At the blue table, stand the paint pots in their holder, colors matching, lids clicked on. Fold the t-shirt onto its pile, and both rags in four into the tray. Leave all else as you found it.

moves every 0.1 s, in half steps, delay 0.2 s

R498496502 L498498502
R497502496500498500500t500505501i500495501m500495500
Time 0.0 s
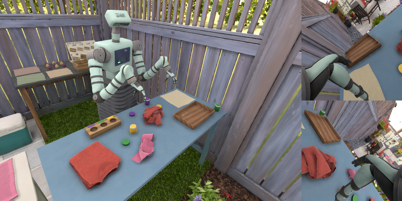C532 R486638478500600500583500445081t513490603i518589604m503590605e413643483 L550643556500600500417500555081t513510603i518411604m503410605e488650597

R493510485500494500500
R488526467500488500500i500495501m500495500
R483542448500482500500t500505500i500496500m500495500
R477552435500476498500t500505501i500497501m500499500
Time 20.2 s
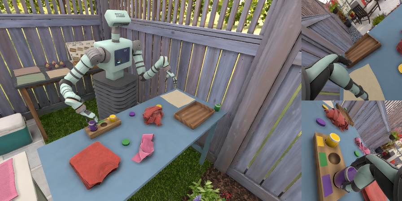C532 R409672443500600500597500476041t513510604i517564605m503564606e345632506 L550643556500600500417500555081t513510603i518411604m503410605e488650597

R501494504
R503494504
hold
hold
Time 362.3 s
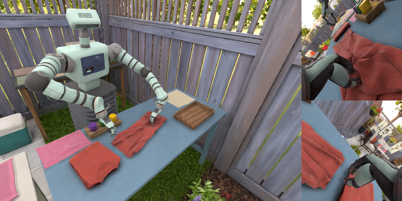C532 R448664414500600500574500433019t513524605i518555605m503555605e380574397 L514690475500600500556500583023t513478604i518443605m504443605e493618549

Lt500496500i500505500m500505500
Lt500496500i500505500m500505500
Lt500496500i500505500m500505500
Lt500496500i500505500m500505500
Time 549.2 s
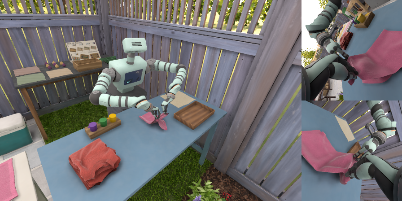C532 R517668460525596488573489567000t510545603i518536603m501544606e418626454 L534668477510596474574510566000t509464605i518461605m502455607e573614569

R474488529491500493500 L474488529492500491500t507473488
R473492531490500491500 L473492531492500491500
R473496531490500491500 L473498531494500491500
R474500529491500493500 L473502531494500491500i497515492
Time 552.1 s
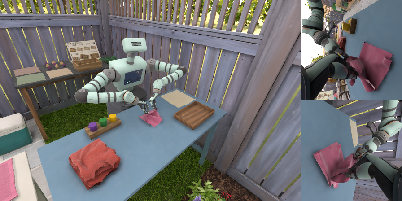C532 R498674481543583464572493569000t510545603i518536603m501544606e395627458 L516674497533583454576506565000t509463605i518462604m502456607e576620575

R491520518493500495500 L490520516495500495500
R490522516493500497500 L490520516495500495500
R490520514495500497500 L490522514495500495500
R490520514495502497500 L492522513497498494500
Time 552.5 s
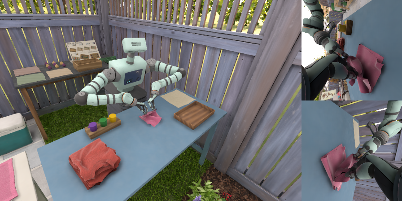C532 R496678484546579460572493569000t511545603i518536603m501544606e393632459 L514679501536579451576506565000t509463605i518462604m502456607e576626576

R492522513493502497500 L492522512497498494500
R492522512493500497500 L492522512495500495500
R492520512495500497500t505518491 L494520511495500495500
R495514509497500496500 L495514509
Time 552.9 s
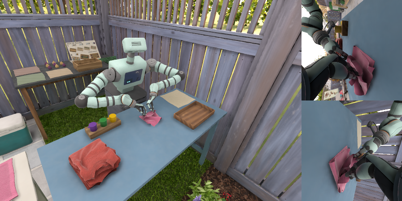C532 R494684486548576457572494569000t511545602i518536603m502541605e391639461 L512684503540576449576505565000t509463605i518462604m502456607e575633575

R497508507498500498500 L497508505498498498500
L498502502
L498498502500500498500
hold
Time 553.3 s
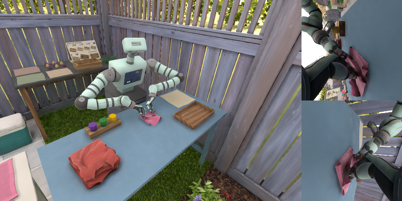C532 R493687488549575455572494569000t511546602i518536603m502541605e389643463 L511687504542574448575504566000t509463605i518462604m502456607e574638576

hold
L499498504498500498500
L497496507495500497500
L493496509495500493500
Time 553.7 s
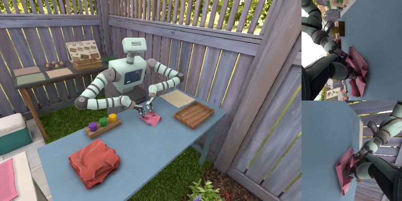C532 R493687488549575455572494569000t511546602i518536603m502541605e389643463 L511687504542574447575504566000t509463605i518462604m502456607e574639576

L491496510492500491500
L489496510490498491500
L490496512490498491500
L493496509492500491500
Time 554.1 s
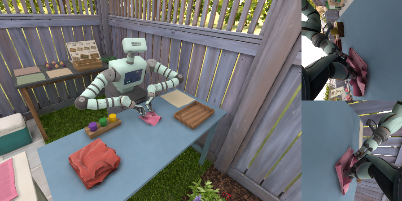C532 R493687487549575455572494569000t511546602i518536603m502541605e389643463 L510687505546569444575503566000t509463605i518462604m502456607e573641575

L495496507495500495500e497502494
hold
hold
hold
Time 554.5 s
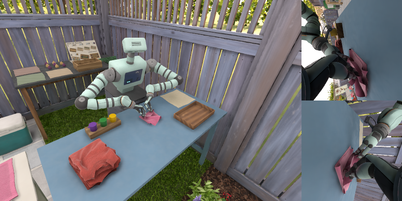C532 R493687488549575455572494569000t511546602i518536603m502541605e389643463 L509686507549564441575503566000t509463605i518462604m502456607e572644575

hold
L499496504t506476490i497512494m503511494
L499496506t505492497i500500499m502501497
L501496508t503510500i501486502m500489498
L502496510t502519500i501479502m498488499
L500494510t504521500i499481501m499488498
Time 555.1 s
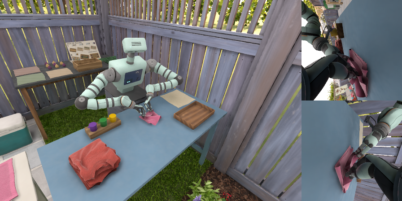C532 R493687487549575455572494569000t511546602i518536603m502541605e389643463 L509686507549564441575503566000t511462605i519462604m506454608e572644575

L497494509t502514499i498487499m500493499
L499494508t501505499i498496499
L499496508
Lt500499500
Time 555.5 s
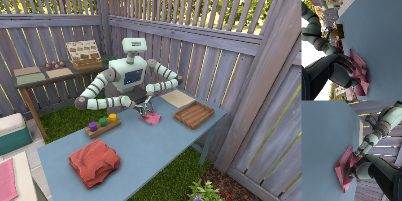C532 R493687488549575455572494569000t511546602i518536603m502541605e389643463 L509686509549564441575503566026t513480605i518442605m503441605e572644576

hold
hold
L499490506502500500500
L498480511502500502500
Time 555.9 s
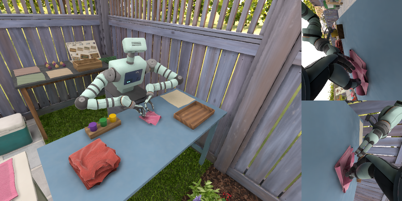C532 R493687487549575455572494569000t511546602i518536603m502541605e389643463 L509686509549564441575503566027t513481604i517441605m503441605e573645576

L496466515505500505500
L500456514510500509500
L505456505516504510500
L511460496520508511500
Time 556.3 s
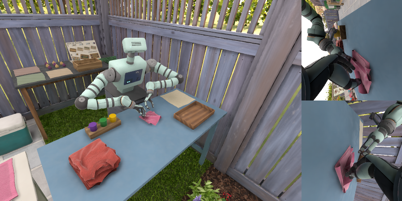C532 R493687487549575455572494569000t511546602i518536603m502541605e389644463 L509681512548567444575502566027t513480604i517441605m503441605e574642576

L516460489522508512500
L520460486524510512500
L521462482524510512500
L521464478525510514500
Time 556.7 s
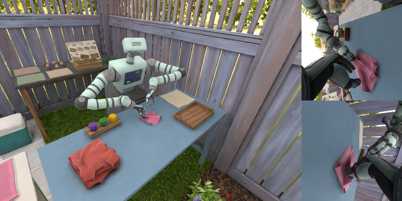C532 R493687487549575455572494569000t511546602i518536603m502541605e389644463 L511673510539579453578499562027t513480604i517441605m503441605e577627577

L518472475525512514500
L517478471525512514500
L519486466524514512500e487462482
L518494461522516512500e485486470
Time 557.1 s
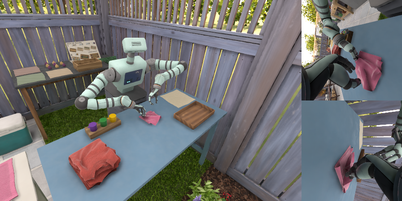C532 R493687488549575455572494569000t511546602i518536603m502541605e389644463 L515667505527590466584496554027t513480604i517441605m503441605e577611579

L515500457520516513500e486510464
L515504455520518513500
L513506455520518513500
L511508458520518513500
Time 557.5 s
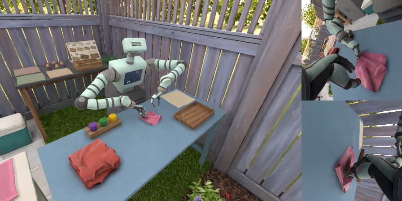C532 R493687487549575455572494569000t511546602i518536603m502541605e389644463 L519666496515597480590496544027t513480604i517441605m503441605e574607574

L511506458520516511500
L511504460518516511500
L509504470513512508500
L505502483507506505500
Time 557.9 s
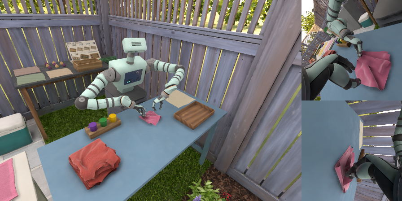C532 R493687487549575455572494569000t511546602i518536603m502541605e389643463 L521669486504600494595498530027t513480604i517441605m503441605e569615563

L503498493502502502500
hold
hold
hold
